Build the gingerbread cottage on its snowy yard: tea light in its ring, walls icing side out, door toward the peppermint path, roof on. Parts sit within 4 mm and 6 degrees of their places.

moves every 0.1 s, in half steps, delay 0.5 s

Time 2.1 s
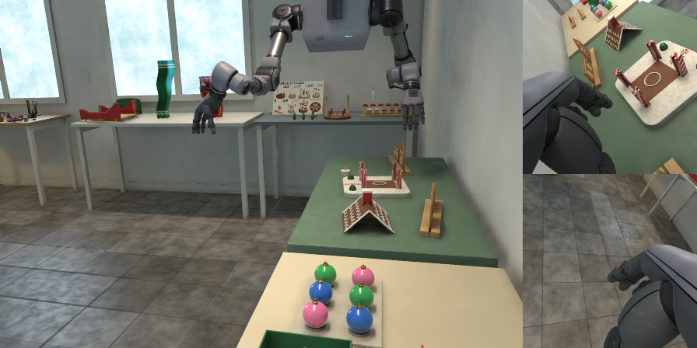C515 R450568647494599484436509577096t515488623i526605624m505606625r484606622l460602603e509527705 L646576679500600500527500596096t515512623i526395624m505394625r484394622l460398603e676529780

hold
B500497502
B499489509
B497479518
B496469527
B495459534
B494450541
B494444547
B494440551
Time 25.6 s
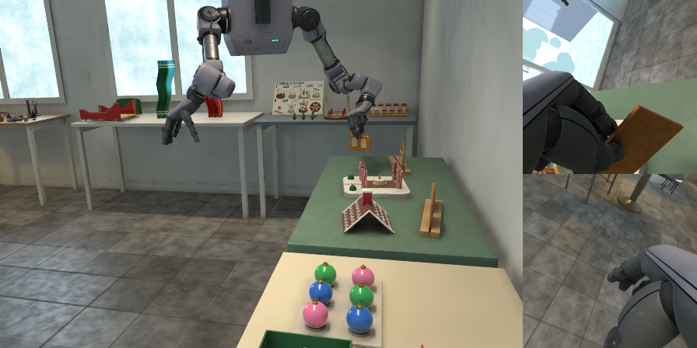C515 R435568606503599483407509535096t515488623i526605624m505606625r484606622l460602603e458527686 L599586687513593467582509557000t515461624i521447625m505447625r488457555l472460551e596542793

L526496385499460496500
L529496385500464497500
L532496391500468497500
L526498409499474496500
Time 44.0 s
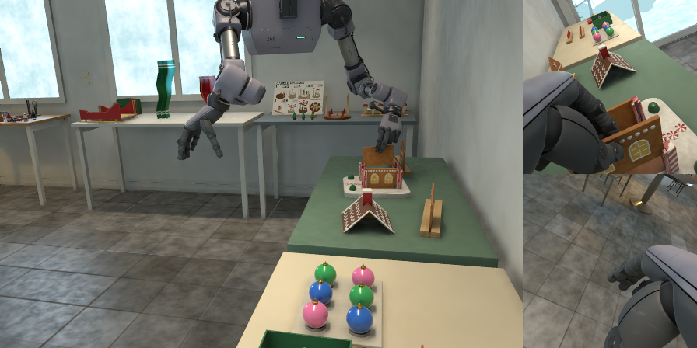C515 R459568547503599483407509535096t515488623i526605624m505606625r484606622l460602603e481527627 L610594648469595496518510598000t515461624i521446625m505447625r488457556l472460551e615538751

L500518500
L500510500
L500506500
hold
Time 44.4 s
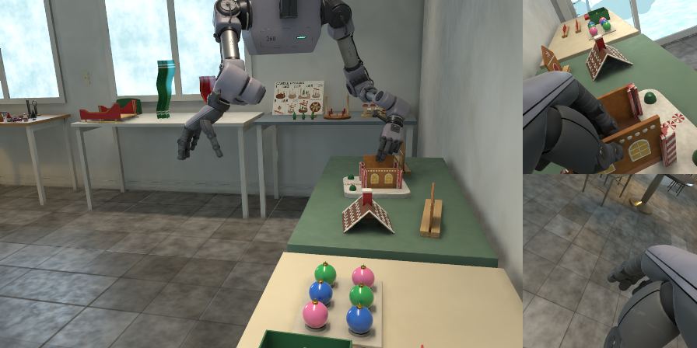C515 R459568547503599483407509535096t515488623i526605624m505606625r484606622l460602603e481527628 L610602647466594496518510598000t515461624i521446625m505447625r488457556l472460551e612541749

Lt502475489
hold
hold
L500502500t501487495i499507497m500507496
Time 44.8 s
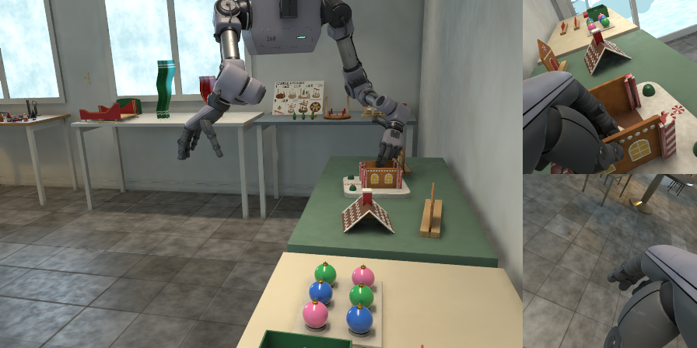C515 R459568547503599483407509535096t515488623i526605624m505606625r484606622l460602603e481527628 L610607648466594497518510598000t515461624i521446625m505447625r488457556l472460551e610542747

L500504500t501500500i500501500m500501500
L500502500t500501500i500499500m500499500
L500498500
L498494501t500500499i500499500m500499500
L500486500i500499500m500499500
L500470500t500504500i500495500m500495500r500500501
L503456503500498500500t500507500i501494500m500493500r500502505l500502504
L514456520501484494500t500506500r500501505l501503505
L525462536500468487500t500502500r500501505l501502506
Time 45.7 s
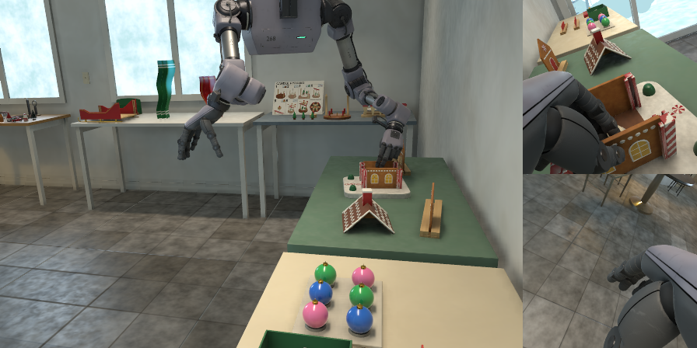C515 R459568547503599483407509535096t515488623i526605624m505606625r484606622l460602603e481527627 L610606647466594497518510598003t515463624i521444625m505445625r488457556l472460551e610542747

L530474545499460483500i500499500r500501505l500501505
L530484545499456483500r500501505
L530488543502456483500r500501504
L530490543503456482500
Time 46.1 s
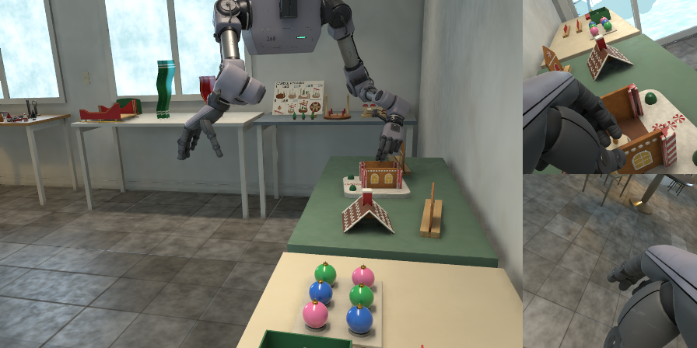C515 R459568547503599483407509535096t515488623i526605624m505606625r484606622l460602603e481527627 L611599648467594496516510598013t515468624i522439625m505440625r488458558l473461553e613540749

L529492541505456481500
L527492542505452481500
L531492544507448481500
L535492546512446480500
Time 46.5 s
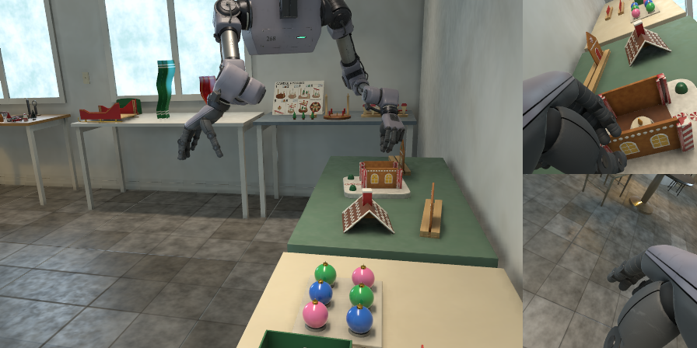C515 R459568547503599483407509535096t515488623i526605624m505606625r484606622l460602603e481527627 L619593658483598488483509598016t515469624i522438625m505438625r489460565l473463559e608532766

L535492546515446480500
L535492546517444483500
L538492546518442485500
L541492546521442485500
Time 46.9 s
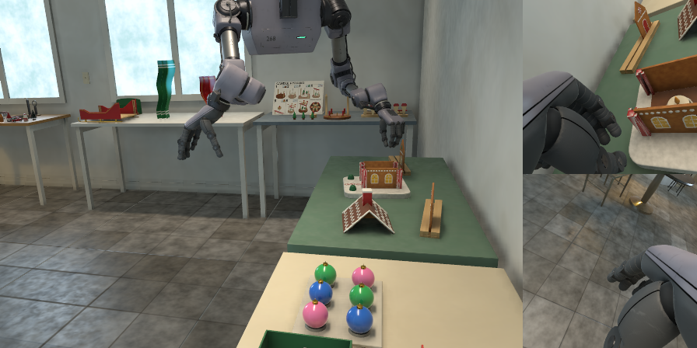C515 R459568547503599483407509535096t515488623i526605624m505606625r484606622l460602603e481527628 L625591667499599488455510589016t515469624i522438625m505438625r489460566l473463559e597531771

L542492551523442487500
L543490552522444489500
L541492546519454492500
L532496536515464496500
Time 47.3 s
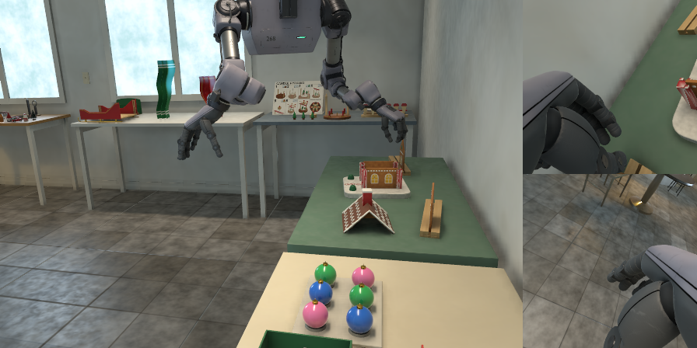C515 R459568547503599483407509535096t515488623i526605624m505606625r484606622l460602603e481527628 L634589677514599502424510565016t515469624i522438625m505438625r489460566l473463559e586533771

L518506522512478498500
L506512508
L501510502503498500500
hold
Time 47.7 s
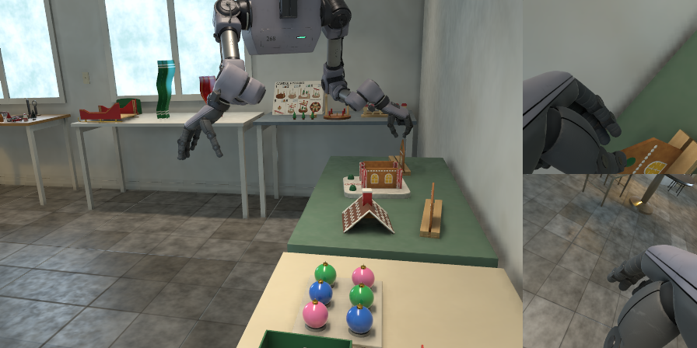C515 R459568547503599483407509535096t515488623i526605624m505606625r484606622l460602603e481527628 L644587690517596524404510527016t515469624i522438625m505438625r489460566l473463559e588539763

hold
hold
L500518500
L501534502
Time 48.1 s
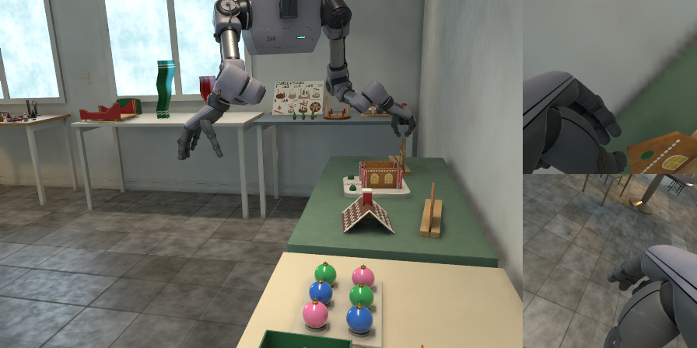C515 R459568547503599483407509535096t515488623i526605624m505606625r484606622l460602603e481527628 L646588693515594530402510518016t515469624i522438625m505438625r489460566l473463559e591540761

L498540501
L500540500
L500534500
L500524500
L500512500
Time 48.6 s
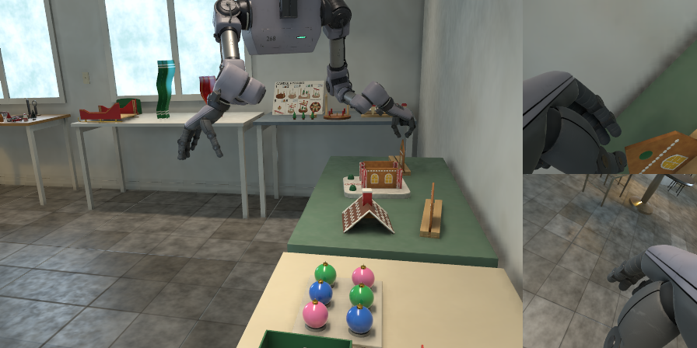C515 R459568547503599483407509535096t515488623i526605624m505606625r484606622l460602603e481527627 L646590693515594531402510518016t515469624i522438625m505438625r489460566l473463559e591540761

L500506500
hold
hold
hold
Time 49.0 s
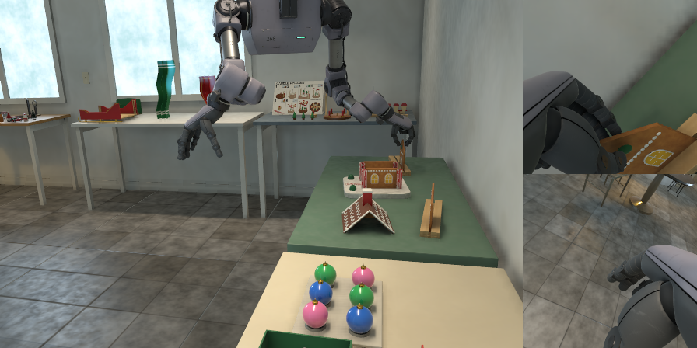C515 R459568547503599483407509535096t515488623i526605624m505606625r484606622l460602603e481527628 L646598693515594531402510518016t515469624i522438625m505438625r489460566l473463559e589541759

Lt500498500i500503500m500503500
Lt500496500i500505500m500505500
Lm500505500
Lt500497500i500505500m500505500
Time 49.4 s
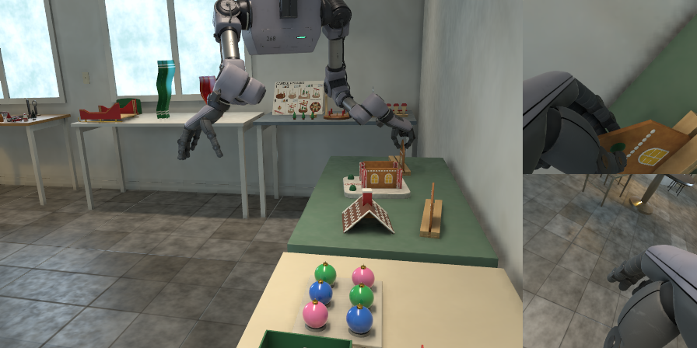C515 R459568547503599483407509535096t515488623i526605624m505606625r484606622l460602603e481527628 L646600693515594531402510518016t515469624i522438625m505438625r489460566l473463559e588541759

Lt500497500i500505500m500505500
Lt500497500i500505500m500505500
Lt500497501i500505500m500505500
Lt501495499i500503499m500502499
Lt502484494i499507497m500506496r500500497l500499498
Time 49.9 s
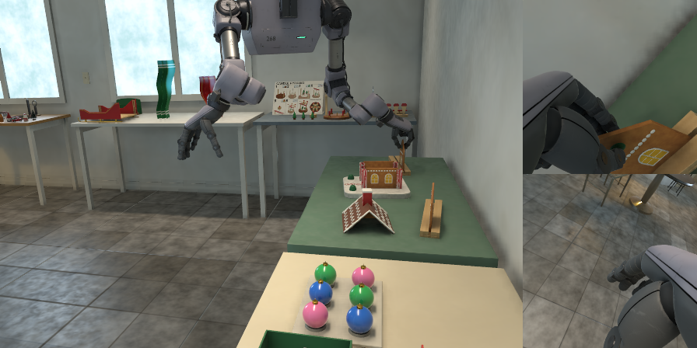C515 R459568547503599483407509535096t515488623i526605624m505606625r484606622l460602603e481527627 L646600693515594531402510518008t515465624i521442625m505443625r489460566l473463559e588541759

Lt503474488i499511494m500511493l500500497
L500496500t503474487i499513493m500512492r500500497
L500488500t504474488i499515494m500514493r500500497l500500498
L500478500i499515494l500500498
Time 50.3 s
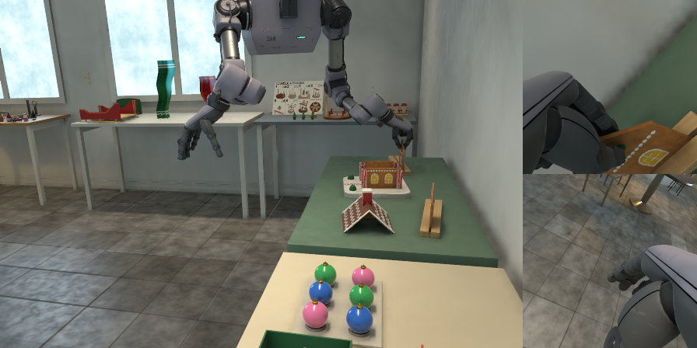C515 R459568547503599483407509535096t515488623i526605624m505606625r484606622l460602603e481527627 L647600693515594531402510518002t515464625i521447626m505447626r489460566l473463559e588541759

L500470500r500500497l500500498
L500466500r500500497l500500498
L500466500
L500476500r500499497l500499498
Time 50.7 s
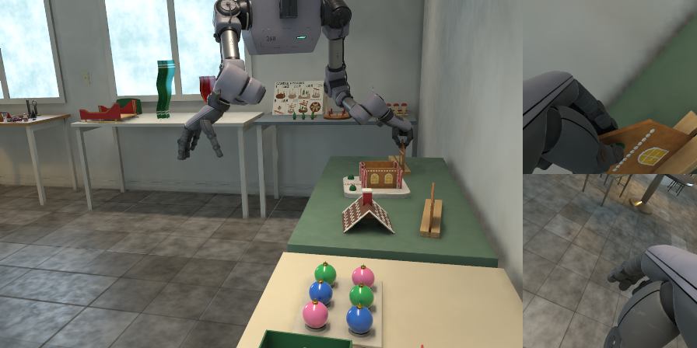C515 R459568547503599483407509535096t515488623i526605624m505606625r484606622l460602603e481527627 L646599693515594531402510518000t515461623i521447625m505447625r489460563l473462556e588541759

L500488500
hold
Lr500499499l500499499
hold
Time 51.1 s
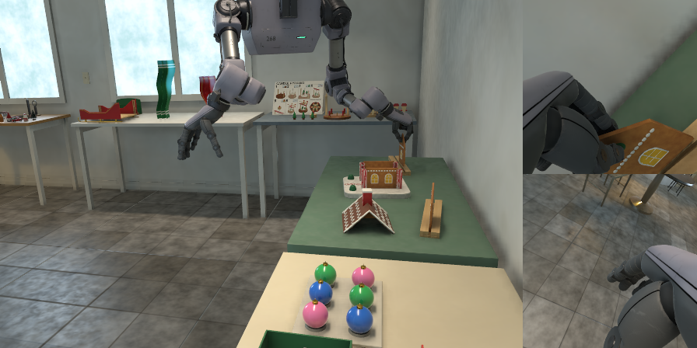C515 R459568547503599483407509535096t515488623i526605624m505606625r484606622l460602603e481527627 L646592693515594530402510518000t515462624i521447625m505448625r489460559l473462554e590540760

L499492496503506503500
L496478485508514509500r500499499l500499499
L493472472514528517500
L487478459519540526500
L482484453523550531500
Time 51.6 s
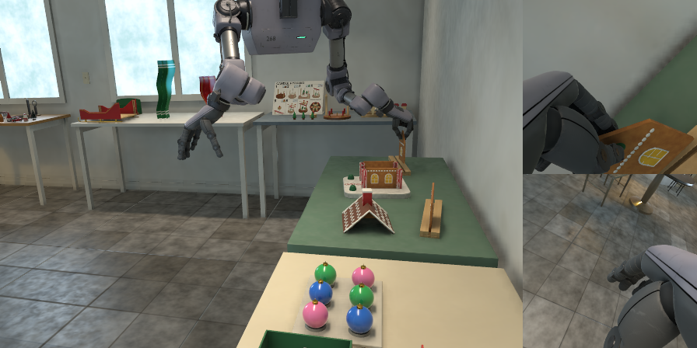C515 R459568547503599483407509535096t515488623i526605624m505606625r484606622l460602603e481527627 L646590693515594531402510518000t515462624i521447625m505448625r488458556l472461552e591540761

L483486452520554530500
L486490457516554528500
L485490460515556527500
L484490462512556527500
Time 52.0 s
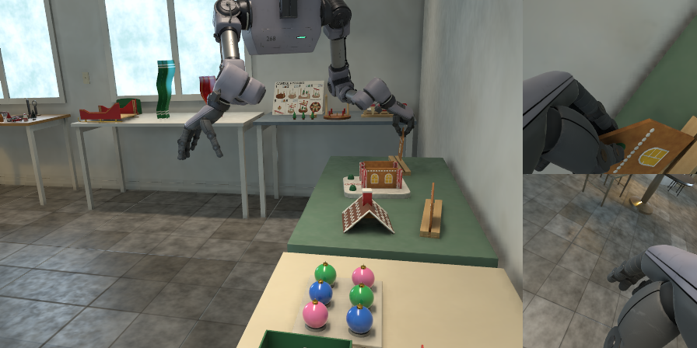C515 R459568547503599483407509535096t515488623i526605624m505606625r484606622l460602603e481527627 L645586689511593536406499533000t515462624i521447625m505448625r488457555l472460551e593540759

L484490462509558526500
L485492466508558525500
L485492466505560525500
L485490466502560524500
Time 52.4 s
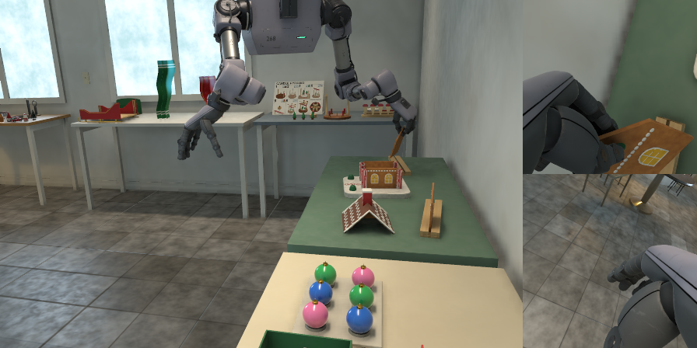C515 R459568547503599483407509535096t515488623i526605624m505606625r484606622l460602603e481527628 L641583679508589546429473565000t515462624i521447625m505448625r488457555l472460551e600543752

L486490467501558523500
L486492470497558521500
L486492470494560521500
L486490470494560521500
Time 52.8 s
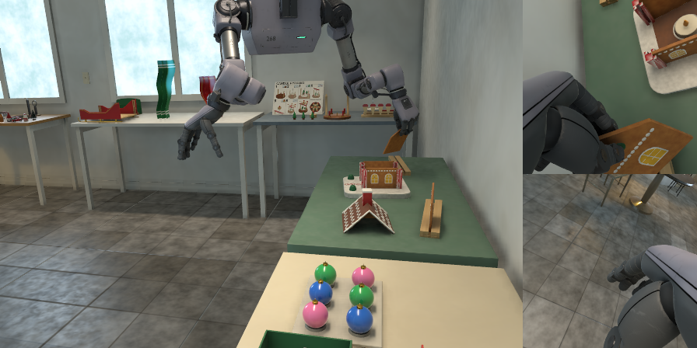C515 R459568547503599483407509535096t515488623i526605624m505606625r484606622l460602603e481527628 L638581671512587548471457586000t515462624i521447625m505448625r488457555l472460551e609542748

L487492469491558520500
L487492469487558519500
L487492472484558518500
L489492471481558518500
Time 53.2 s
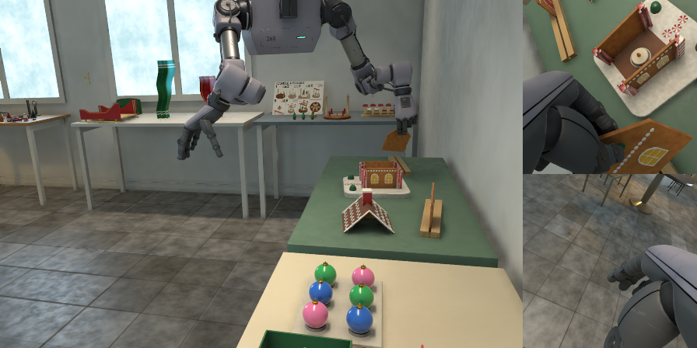C515 R459568547503599483407509535096t515488623i526605624m505606625r484606622l460602603e481527627 L634579663519590539525457587000t515462624i521447625m505448625r488457555l472460551e624536744

L489490471481558518500
L489490471478558518500
L489492468476558518500
L490492469474556516500
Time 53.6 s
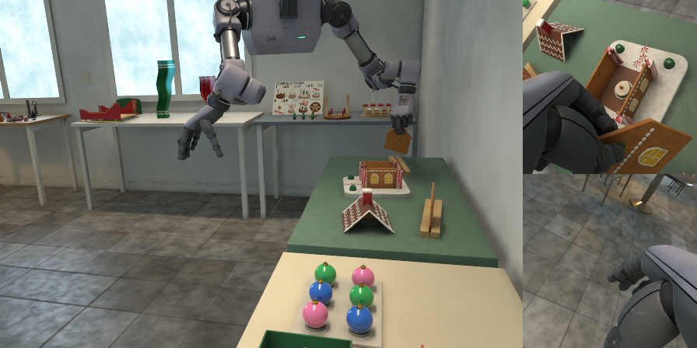C515 R459568547503599483407509535096t515488623i526605624m505606625r484606622l460602603e481527627 L631578656520596522566471569000t515462624i521447625m505448625r488457555l472460551e633532740

L489492468472556516500
L489492468470552514500
L488492463467552514500
L489494465469546513500
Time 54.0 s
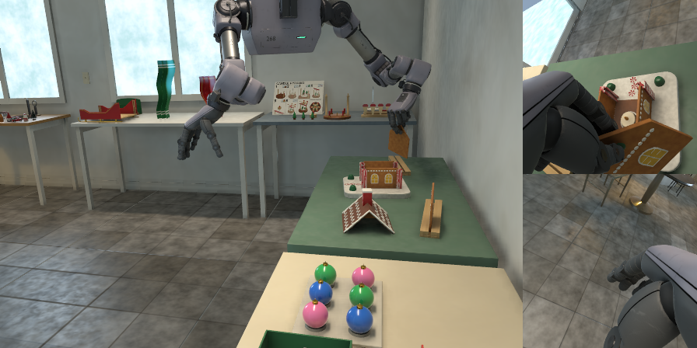C515 R459568547503599483407509535096t515488623i526605624m505606625r484606622l460602603e481527628 L629576649513599501590487541000t515462624i521447625m505448625r488457555l472460551e638529736

L491496471475536510500
L495502481484524506500
L498512491493512504500
L499514498
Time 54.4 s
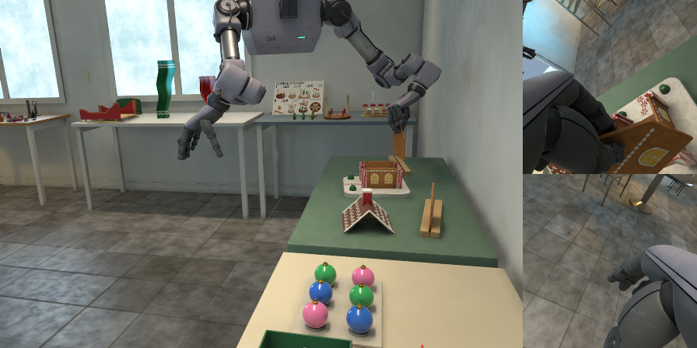C515 R459568547503599483407509535096t515488623i526605624m505606625r484606622l460602603e481527628 L626574641497597477600503501000t515462624i521447625m505448625r488457555l472460551e639530729

L500508500
L500502500
hold
hold
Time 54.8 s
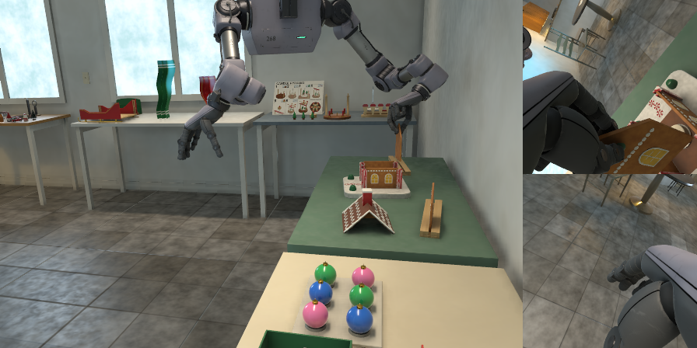C515 R459568547503599483407509535096t515488623i526605624m505606625r484606622l460602603e481527628 L623574635483592464597508475000t515462624i521447625m505448625r488457555l472460551e636534721

L498504501500500497500
L498506501500502497500t503474488
L497506500
L502506499
L500506500
L500508500
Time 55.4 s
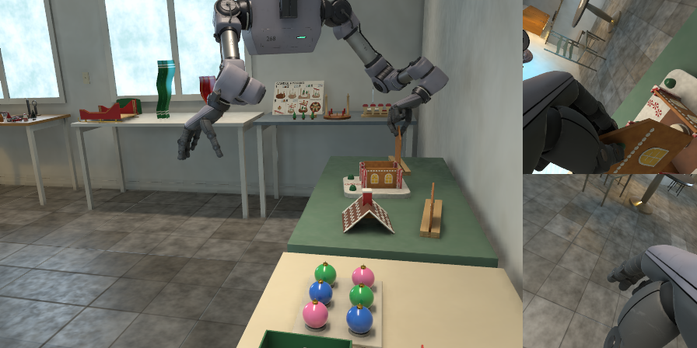C515 R459568547503599483407509535096t515488623i526605624m505606625r484606622l460602603e481527627 L623575635483592464597508475000t515462624i521447625m505448625r488457555l472460551e635535721

L500510500
L500508500
L501508502
L500508503
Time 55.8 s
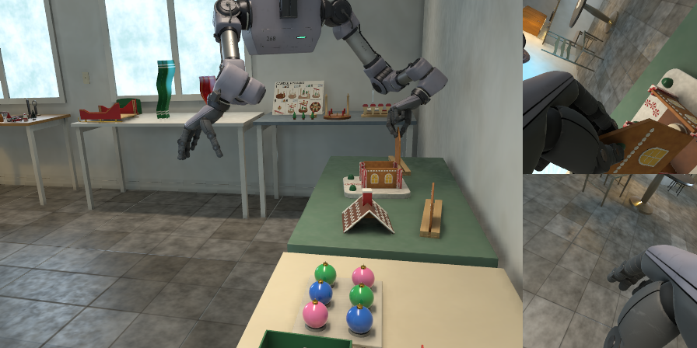C515 R459568547503599483407509535096t515488623i526605624m505606625r484606622l460602603e481527627 L623577635484592464596507475000t515462624i521447625m505448625r488457555l472460551e634535720

L500506503
L501506502
L502510499502500499500
L499512496504500499500
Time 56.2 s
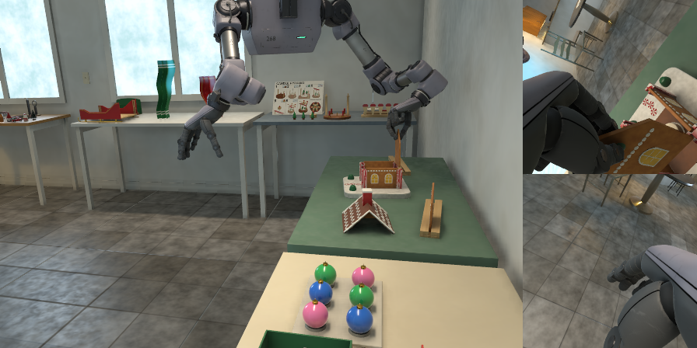C515 R459568547503599483407509535096t515488623i526605624m505606625r484606622l460602603e481527627 L623579635483592464596507475000t515462624i521447625m505448625r488457555l472460551e633536720

L499508496504500499500
hold
hold
hold
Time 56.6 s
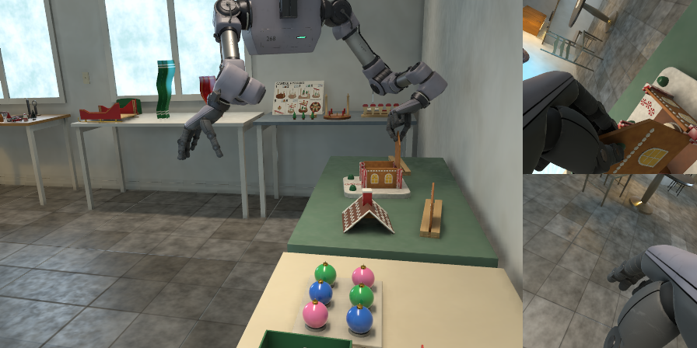C515 R459568547503599483407509535096t515488623i526605624m505606625r484606622l460602603e481527627 L623580636484592464596507475000t515462624i521447625m505448625r488457555l472460551e632537720

hold
L499510493507500499500
L497522487513500497500
L495534488509500498500
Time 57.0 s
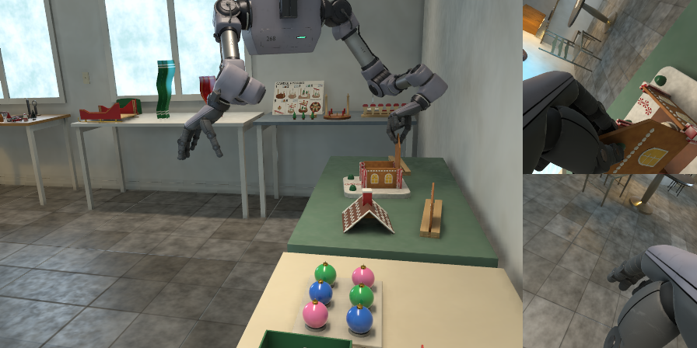C515 R459568547503599483407509535096t515488623i526605624m505606625r484606622l460602603e481527627 L623582635484593466596507475000t515462624i521447625m505448625r488457555l472460551e630538718

L499542498504500499500
L501542502
L500536500
L500528500
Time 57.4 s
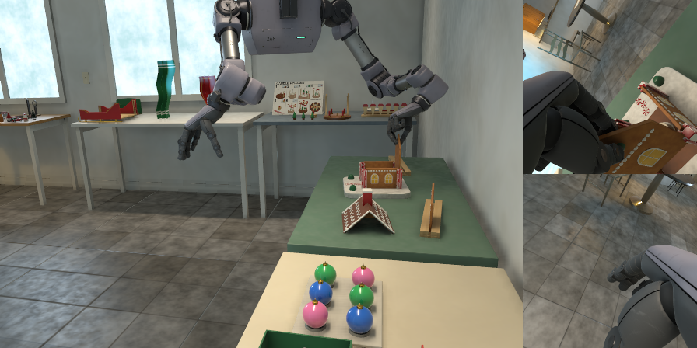C515 R459568547503599483407509535096t515488623i526605624m505606625r484606622l460602603e481527628 L623584634484594469597508475000t515462624i521447625m505448625r488457555l472460551e629539716

L500516500
L500508500
L500506500
hold
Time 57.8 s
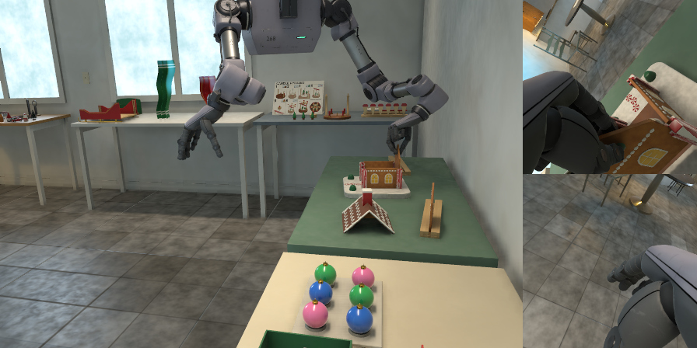C515 R459568547503599483407509535096t515488623i526605624m505606625r484606622l460602603e481527628 L623594633485595472597508475000t515462624i521447625m505448625r488457555l472460551e622543710

hold
hold
L500502500t502480492i499511495m500510495
Lt500493498i500504499m500503499
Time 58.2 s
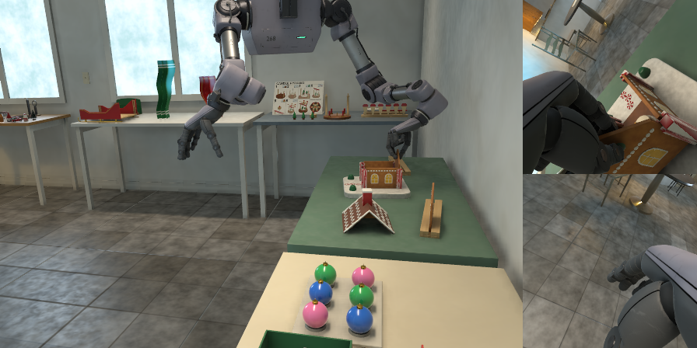C515 R459568547503599483407509535096t515488623i526605624m505606625r484606622l460602603e481527628 L623596633485595472597508475000t515462624i521447625m505448625r488457555l472460551e621543710

Lt500501500i500499500m500499500
L500498500
L500494500i500499500m500499500
L500486500t500500499i500499500
L500470500t500502500i500497500m500497500
L500456500500498500500t500507500i501492499m500491499r500501503l500501502
L502446493503490500500r500503506l500501504
